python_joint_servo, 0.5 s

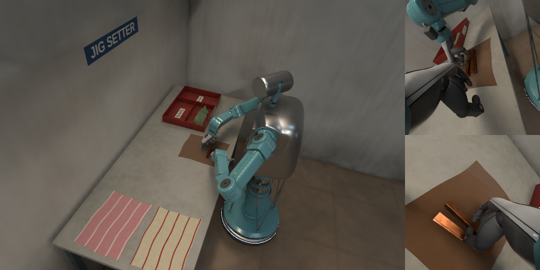R joints 52 13 -69 101 36 -99 69, 390 -1 14, -42 -1 -91, 90 7 -42, 5, tips 19 32 107, 19 59 108, 7 45 63. L joints 56 70 -82 140 46 -46 17, 317 165 53, 0 1 -100, -51 86 0, 16, tips 17 -25 106, 17 -68 108, 6 -43 74. Torso joints 295. Base. Camera 117 1285 1292, 19 -73 -66, -95 -31 6
right.servo_j([0.910, 0.220, -1.201, 1.771, 0.626, -1.726, 1.197])
right.gripper.move(0.005)
right.move_thumb(0.019, 0.032, 0.107)
right.move_index(0.019, 0.059, 0.108)
right.move_middle(0.007, 0.045, 0.063)
left.servo_j([0.970, 1.213, -1.427, 2.440, 0.800, -0.795, 0.303])
left.gripper.move(0.016)
left.move_thumb(0.017, -0.025, 0.106)
left.move_index(0.017, -0.068, 0.108)
left.move_middle(0.006, -0.043, 0.074)
torso.move(0.295)
base.move(0.000, 0.000, 0.000)

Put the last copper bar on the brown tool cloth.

right.servo_j([0.905, 0.222, -1.204, 1.773, 0.622, -1.722, 1.198])
right.gripper.move(0.010)
right.move_thumb(0.019, 0.029, 0.108)
right.move_index(0.019, 0.062, 0.108)
